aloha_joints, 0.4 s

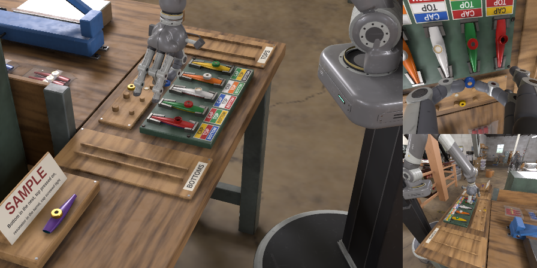R joints 29 31 0 109 4 44 -98, 542 -222 62, 12 11 -99, 69 71 17, 18, tips 0 -22 158, 30 95 176, 0 19 160, -30 95 176. Torso joints 793. Base. Camera 790 1213 976, -19 -78 -60, -97 23 1
[0.510, 0.535, -0.004, 1.910, 0.063, 0.767, -1.719, 0.12, 0.000, -0.022, 0.158, 0.030, 0.095, 0.176, 0.000, 0.019, 0.160, -0.030, 0.095, 0.176, 0.793, 0.000, 0.000, 0.000]

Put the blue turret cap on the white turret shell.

[0.698, 0.511, 0.155, 1.962, -0.148, 0.891, -2.463, 0.02, 0.000, -0.018, 0.156, 0.030, 0.095, 0.176, 0.000, 0.014, 0.158, -0.030, 0.095, 0.177, 0.793, 0.000, 0.000, 0.000]
